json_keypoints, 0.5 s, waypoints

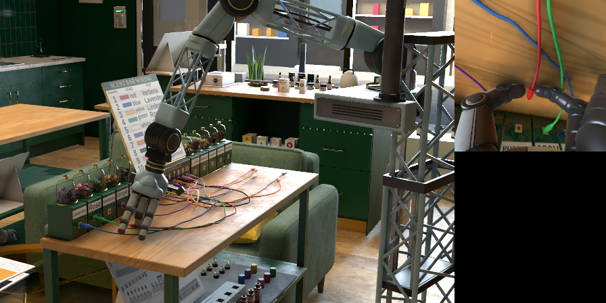R 508 628 886, 16 20 -97, -60 79 7, 16, tips 0 -21 157, 30 125 157, 0 18 160, -30 125 157. Base. Camera -1015 1937 1569, 65 -73 -22, -74 -67 2
{"arm": {"points": [489.4, 604.4, 1002.4, 519.0, 614.0, 885.1, 497.3, 642.6, 887.4], "thumb": [0.0, -20.8, 157.5], "index": [30.3, 124.6, 157.0], "middle": [0.0, 18.5, 159.7], "ring": [-30.3, 124.9, 156.8]}, "base": [0.0, 0.0, 0.000]}

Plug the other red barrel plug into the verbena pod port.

{"arm": {"points": [486.2, 601.7, 997.1, 515.7, 611.4, 879.8, 494.1, 639.7, 882.2], "thumb": [0.0, -20.5, 157.6], "index": [30.3, 124.5, 157.1], "middle": [0.0, 18.6, 160.0], "ring": [-30.3, 124.2, 156.7]}}
